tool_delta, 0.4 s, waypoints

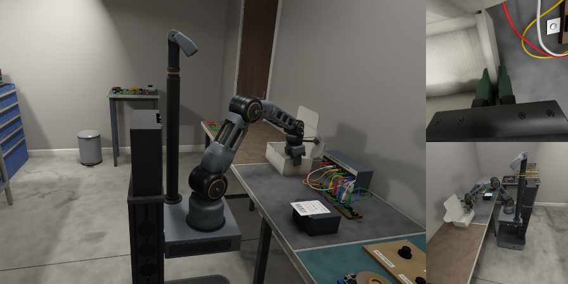R 438 527 1206, 24 97 6, 20 1 -98, 9. Base. Camera 598, 2 35 94, 100 -6 0

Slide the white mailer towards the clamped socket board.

R500500501500499500523 B500500500
